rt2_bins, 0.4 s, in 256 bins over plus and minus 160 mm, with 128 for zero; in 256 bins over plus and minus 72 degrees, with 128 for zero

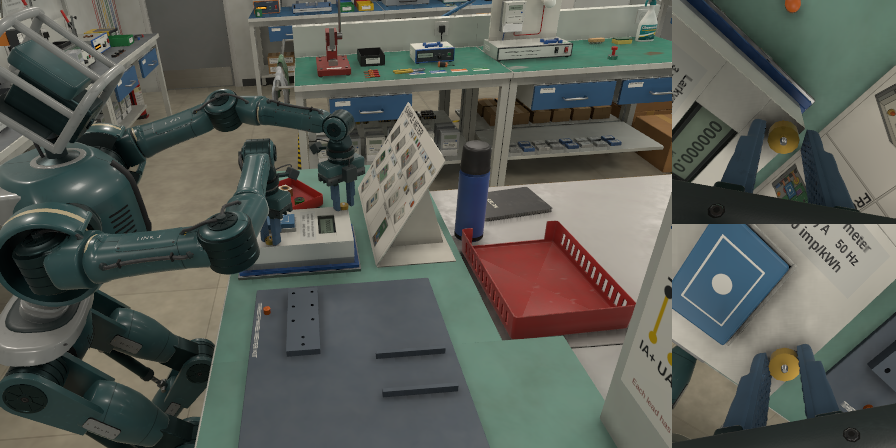R 420 -1 93, 0 1 -100, 75 -66 0, 23. L 615 116 94, 1 0 -100, 92 40 1, 31. Base. Camera 418 -1020 710, 13 85 -51, 98 -18 -5

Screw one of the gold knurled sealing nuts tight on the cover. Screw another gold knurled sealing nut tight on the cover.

0 128 128 128 128 128 128 254 128 128 128 128 128 128 254 128 128 128
